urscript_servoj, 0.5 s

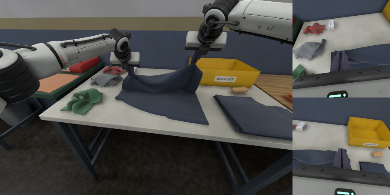R joints 119 30 -103 73 -105 72 -123, 711 -235 218, 71 -15 -69, -21 -98 0, 3. L joints 106 9 -100 48 81 -60 39, 769 87 129, 67 -6 -74, -9 -100 0, 7. Torso joints 205. Base. Head 0 34. Camera 158 0 372, 83 0 -56, 0 -100 0
servoj([2.0763, 0.5255, -1.7996, 1.2726, -1.8295, 1.2488, -2.1459]) # right
rq_move(248) # right
servoj([1.8434, 0.1613, -1.7501, 0.8384, 1.4200, -1.0425, 0.6845]) # left
rq_move(241) # left
set_torso([0.205])
set_base([0.000, 0.000, 0.0000])
set_head([0.0015, 0.6003])

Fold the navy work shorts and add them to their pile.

servoj([2.0919, 0.7002, -1.8795, 1.7730, -2.1585, 1.2378, -1.7528]) # right
rq_move(254) # right
servoj([1.8586, 0.4055, -1.8371, 1.3188, 1.0801, -0.8544, 1.0462]) # left
rq_move(240) # left
set_head([0.0032, 0.6001])
